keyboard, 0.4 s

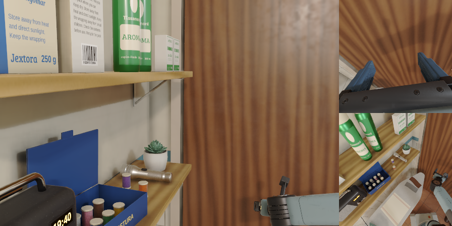R 354 468 1025, 17 38 91, 98 4 -19, 94. Camera 1745, 0 14 99, 100 0 0

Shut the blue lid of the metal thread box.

> a15 r8 s11 k1 q1 j2
